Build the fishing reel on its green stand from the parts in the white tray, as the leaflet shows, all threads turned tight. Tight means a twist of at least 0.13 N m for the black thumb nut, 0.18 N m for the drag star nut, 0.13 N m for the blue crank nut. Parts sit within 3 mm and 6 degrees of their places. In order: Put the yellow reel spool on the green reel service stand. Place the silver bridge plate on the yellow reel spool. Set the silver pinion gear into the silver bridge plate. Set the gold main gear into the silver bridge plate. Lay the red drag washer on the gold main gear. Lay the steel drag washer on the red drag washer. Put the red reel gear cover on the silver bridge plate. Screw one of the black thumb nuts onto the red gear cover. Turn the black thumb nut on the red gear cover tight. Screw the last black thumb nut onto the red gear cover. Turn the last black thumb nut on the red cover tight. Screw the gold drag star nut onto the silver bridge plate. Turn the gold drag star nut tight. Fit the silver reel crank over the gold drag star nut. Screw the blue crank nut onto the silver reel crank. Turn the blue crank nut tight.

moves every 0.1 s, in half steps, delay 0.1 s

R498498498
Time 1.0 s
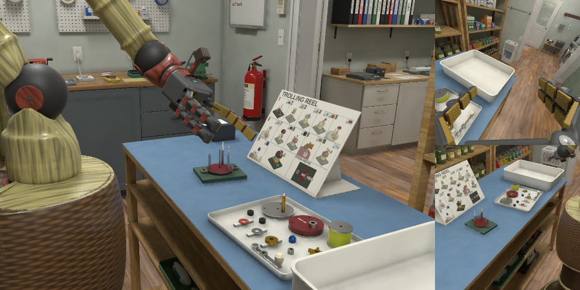C518 R510560441565544438444473422132e395452473

R518504514504500500500
R547514537508500500460
R571526555510500502460
R581538567512500504460
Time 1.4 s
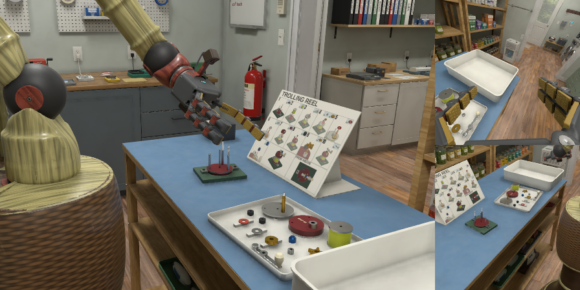C518 R516562446564546439443476421132e401452474

R583544571514500502500
R581548571516498502500
R577550567516496500500
R577552565514498500500
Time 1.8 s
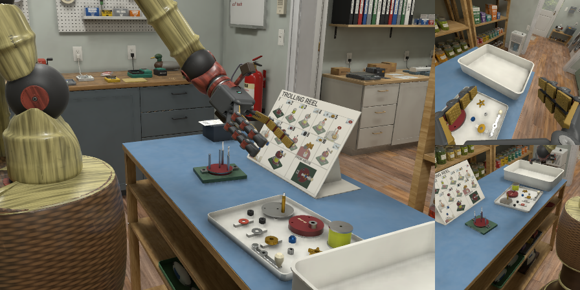C518 R535573461562554443443482420131e424455480

R577556563514498502460
R577560563516498502460
R575564559516498500463
R573570553516496500500
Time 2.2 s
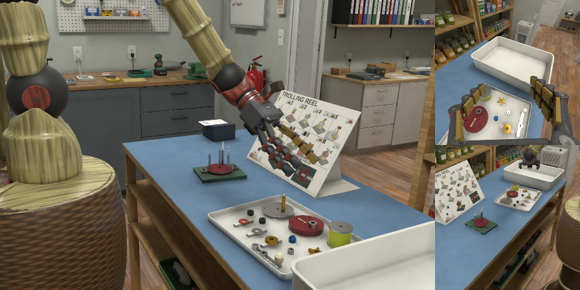C518 R552586475561560449443489419100e443463488

R569578545516498502500
R565584535514498502500
R554578523512498500500
R534564509510498500500
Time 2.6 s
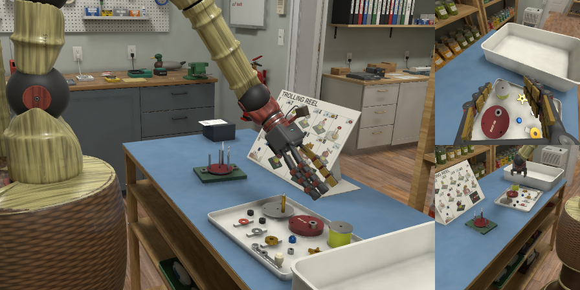C518 R567604484560566455443496418076e461475494

R518538498508498500500
R506518494
R500504496502498498500
hold
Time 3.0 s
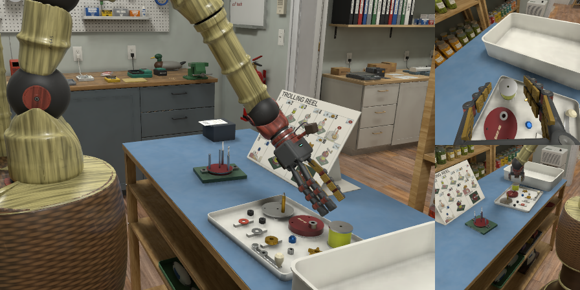C518 R571612484560568458443499418076e467482494

hold
hold
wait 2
R496494498
hold
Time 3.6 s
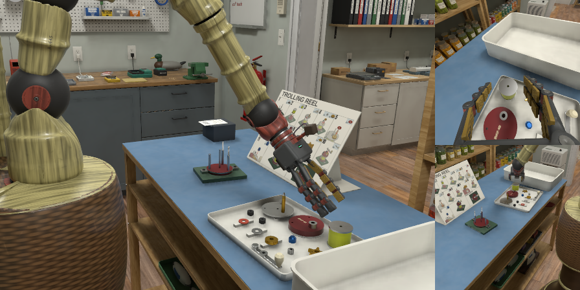C518 R571613484560568459444500417076e467482494

R496494500
hold
hold
R502512498
R506528494
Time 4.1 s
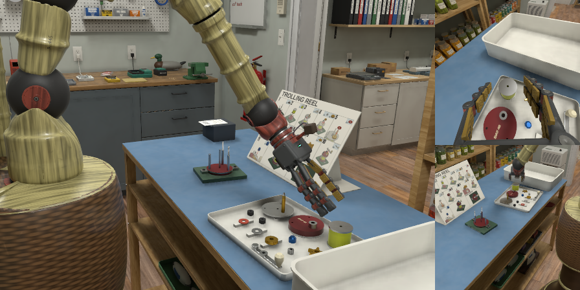C518 R571612484560568459444500417076e467482494

R508546492
R512550492
R508542492
R504526494
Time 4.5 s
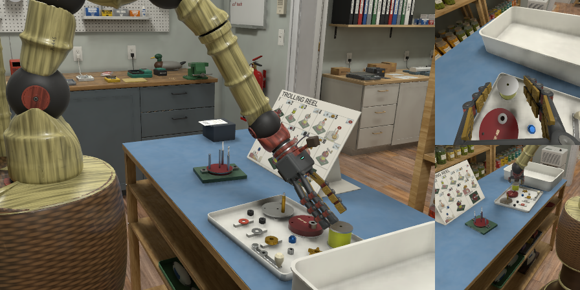C518 R573622483560568458443499418076e472489494

R500510496
R496504498
R498500500
hold
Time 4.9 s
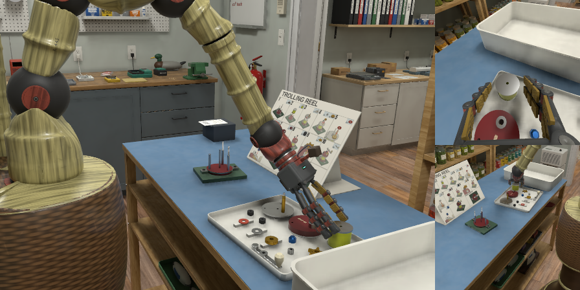C518 R574626482560568459443500417076e474492494

hold
R498496500500500500474
hold
hold
hold
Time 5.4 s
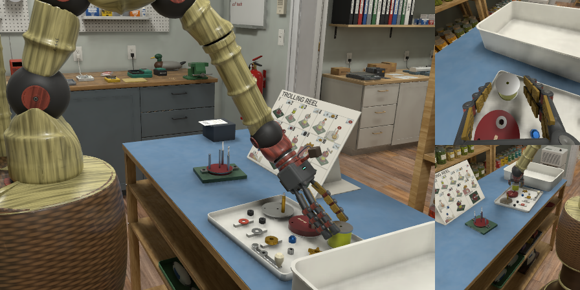C518 R574626482560568459444500417076e474493494

hold
hold
hold
hold
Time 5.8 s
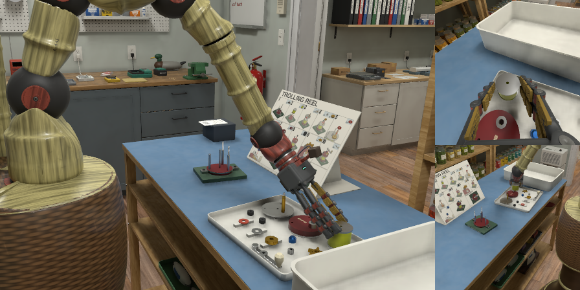C518 R574626482560568459444500417054e474493494

hold
hold
R498472500
R496444502
R488422512500494500500
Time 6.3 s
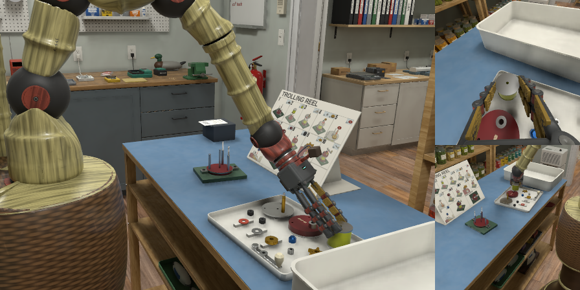C518 R574625482560568459444500417053e473492494

R476414528500488500500
R461416549500484498500
R449424571500482500500
R439440585498480500500
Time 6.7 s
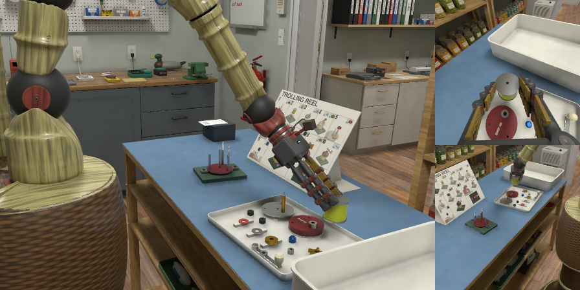C518 R570608488564568464450501413053e463478493

R436450593500480500500
R434460595500480500500
R434464595500480502500
R432470595500480502500
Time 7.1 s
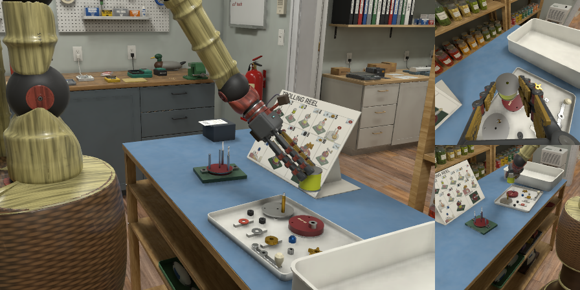C518 R557597507568568473463500407053e449469496

R430474597500480500500
R430478599502480500500
R432480599502480502500e464490517
R432484597500480502500e468492519
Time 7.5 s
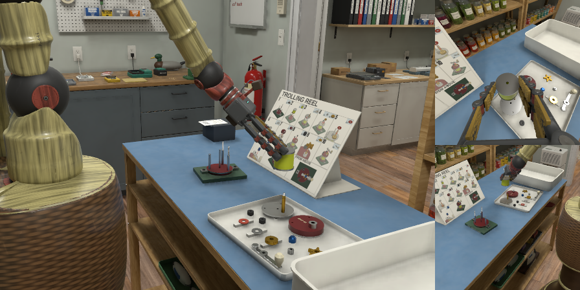C518 R542592528572568483477500403053e438464500

R432486599500480500500e472494522
R432488599502480500500e474498524
R432490599502480502500
R432492599502480502500
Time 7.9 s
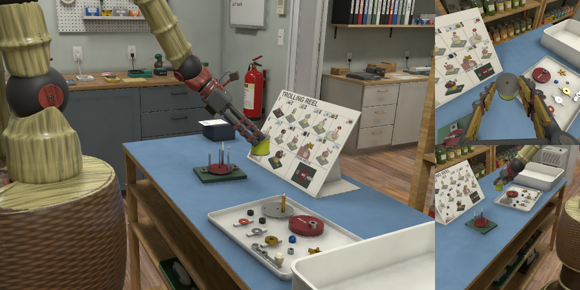C518 R528589550573568493491500400053e431462504

R434496601500478500500
R434502601500478500500
R434502601502478500500
R434506601502478502500
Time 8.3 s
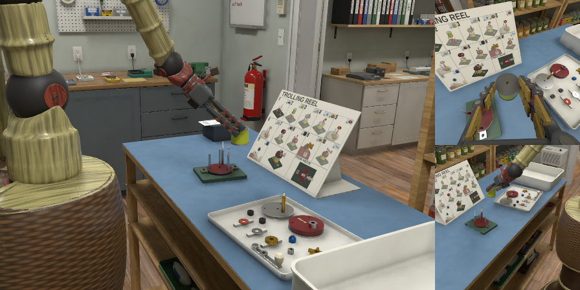C518 R514589572573568504506499400053e426462510

R440512597502480502500
R455520579502484500500
R471522556502486500500
R486516528
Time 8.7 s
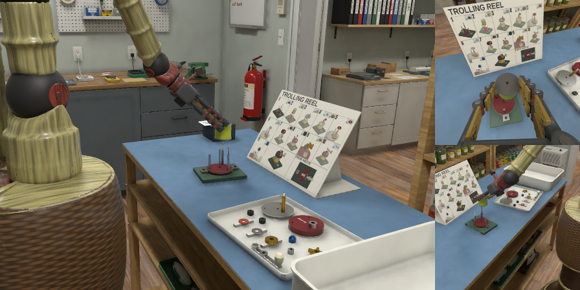C518 R502592592572568514519499402053e423466519

R496508508
R500502500502498500500
R500498498
hold
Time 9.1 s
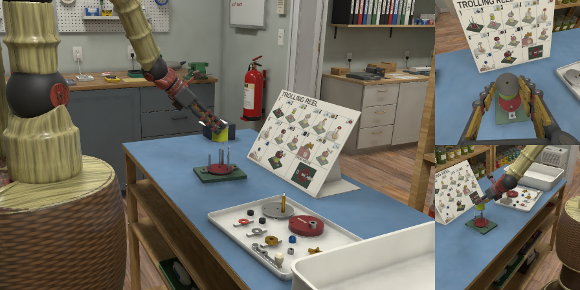C518 R500595596571568517523500403053e424468521

hold
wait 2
R502496496
hold
R500496496
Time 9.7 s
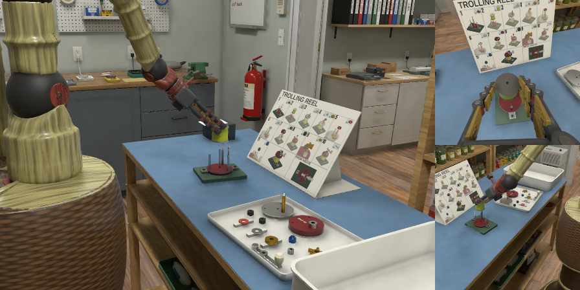C518 R500595596571568517523500403053e424468521

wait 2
R498498492498500500500
R498500490
R498500492
R500500494500500502500
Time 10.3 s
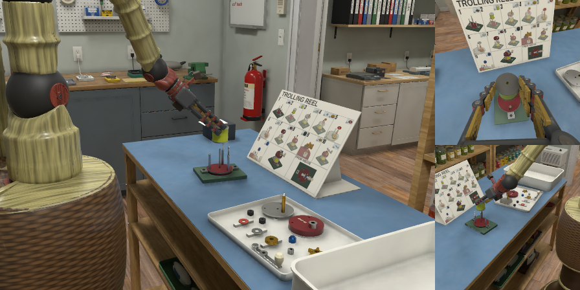C518 R500596595571569516523499403053e424468521

R500512494
R500524496
R498524498
R498514498
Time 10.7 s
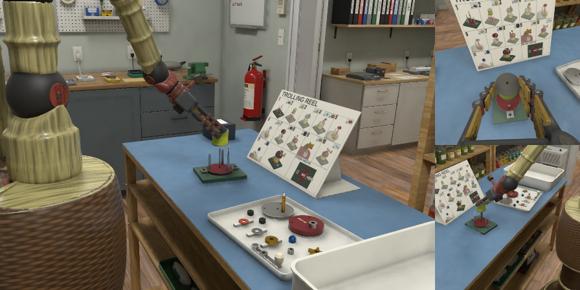C518 R500599595570569516523499403053e425469523

R498508496
R498508496
R498506496
R500502496
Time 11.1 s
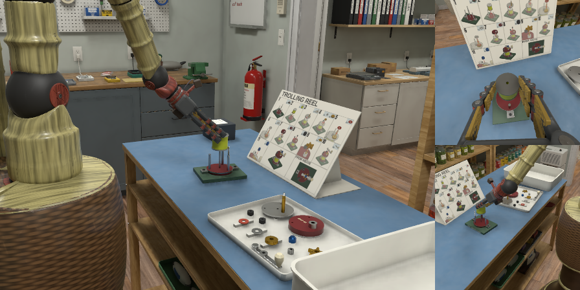C518 R500603595570569516523499403053e425472524

hold
R500496498
hold
hold
R498508498
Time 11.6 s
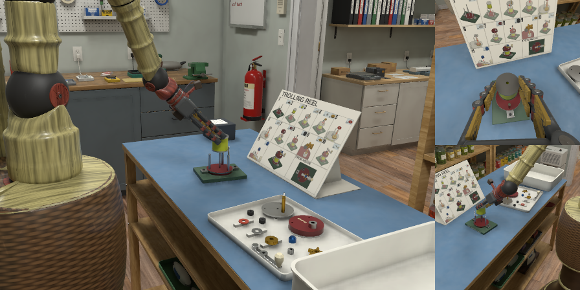C518 R500604595570569516523499403053e425472524

R498520496
R500534496
R500542498500500498500
R498546498
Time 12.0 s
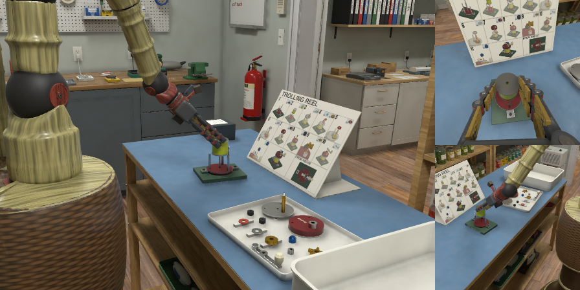C518 R500608595570569516523499403053e426475526

R498542496
R500532496
R498522496
R498510498
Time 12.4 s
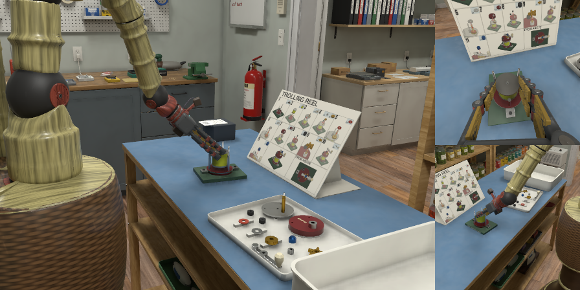C518 R500618595571569516523499403053e428482531

R498504496
R500500496
hold
hold
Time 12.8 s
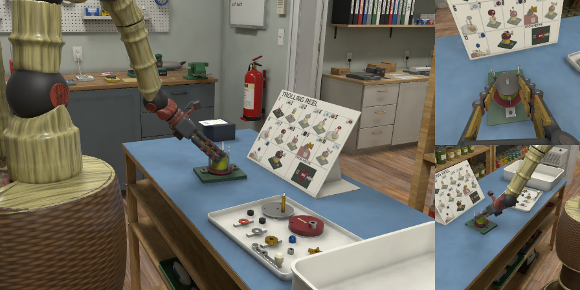C518 R500620595571569516523499403053e428484532

R500498498500500500513
hold
hold
hold
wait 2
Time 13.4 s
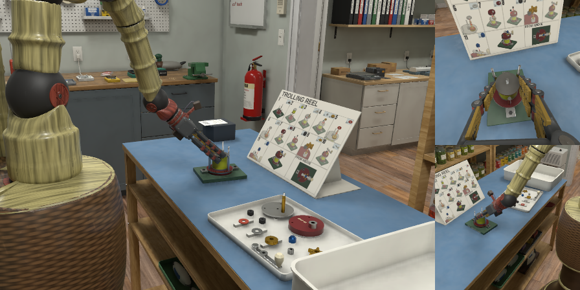C518 R500620595571569516523499403058e428484532

hold
hold
R498496496
hold
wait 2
